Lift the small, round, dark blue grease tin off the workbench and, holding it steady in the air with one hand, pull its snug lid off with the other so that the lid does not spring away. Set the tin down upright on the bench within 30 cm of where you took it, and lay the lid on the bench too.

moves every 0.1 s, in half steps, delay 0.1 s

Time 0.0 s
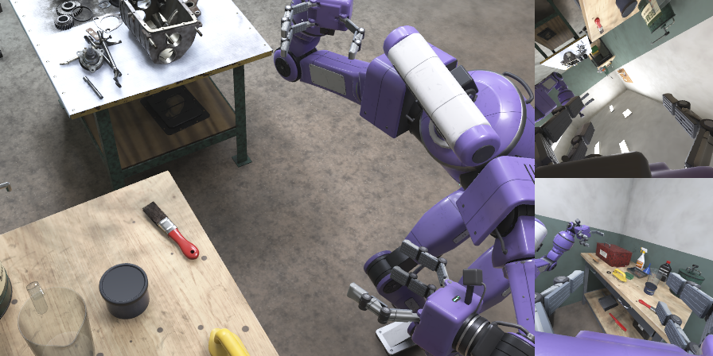C549 R525756554476507403403498524128e518830634 L542757420426507567436461433128e626826396

hold
Re491500490
Re477498477
Re467496469
Re465494466
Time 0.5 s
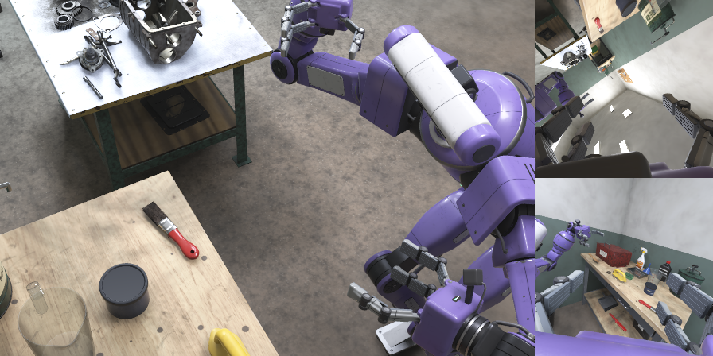C549 R525756554476507403403498524128e516830632 L542757420426507567436461433128e626826396

Re466492464
Re466492464
R493504491503500499500e475494474 L498506506504500501500
R478512477508502496500e491496490 L493512514509502505500
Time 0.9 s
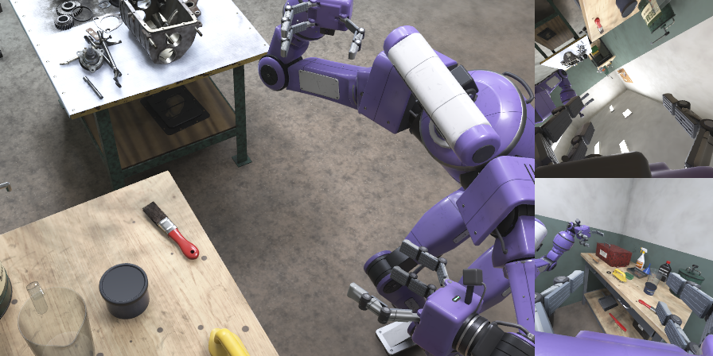C549 R525756554476507403403498524128e508829624 L542757420426507567436461433128e626826396

R464520464510504495500 L484520526514504509500
R452526451515506495500 L479530535519504513500
R441532440518508492500 L474538542524506515500
R433534431520508490500 L472542547527506518500
